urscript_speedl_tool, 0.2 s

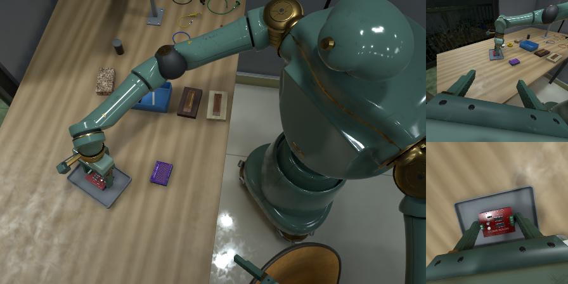R -339 957 320, -14 97 -21, -84 0 54, 79. L 32 767 30, -72 35 59, 69 27 67, 91. Camera 984, 1 91 41, 100 -1 0

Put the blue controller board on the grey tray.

speedl(in_tool([0.004, -0.002, -0.015, 0.00, 0.00, 0.00]), a=5) # right
rq_move(72) # right
speedl(in_tool([0.000, 0.000, 0.000, 0.00, 0.00, 0.00]), a=5) # left
rq_move(45) # left
